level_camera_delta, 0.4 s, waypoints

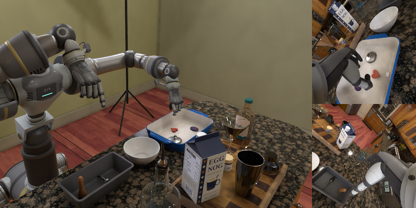R -181 357 738, 0 100 0, 78 0 -62, 61, tips 13 -11 103, 13 89 104, 5 36 63, -9 34 55, -18 33 51. L 100 616 1150, 0 100 0, -21 0 98, 28, tips 13 -11 91, 13 -67 91, 5 -36 62, -8 -34 56, -18 -33 50. Camera 718, 2 44 90, 100 -3 0

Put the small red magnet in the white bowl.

R500500500500500500501t500500500i500500500m500500500r500500500l500500500 L515564492500517499501t500500500i500500500m500500499r500500500l501500500
